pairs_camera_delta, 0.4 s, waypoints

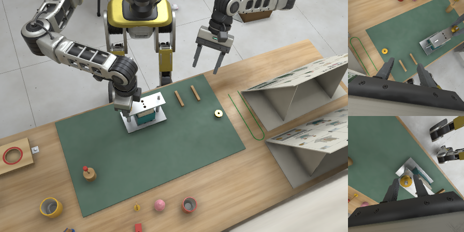R -153 -28 942, -9 44 89, 14 -88 45, 38. L 106 -166 961, -26 81 53, -94 -33 5, 62. Base. Camera 959, 10 -45 -89

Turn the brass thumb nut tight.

R: position x=+0 y=+0 z=+0 rotation rx=+1.4 ry=-7.4 rz=-14.8 | L: position x=+0 y=+0 z=+0 | base forward=+0 left=+0 turn_left=+0.0
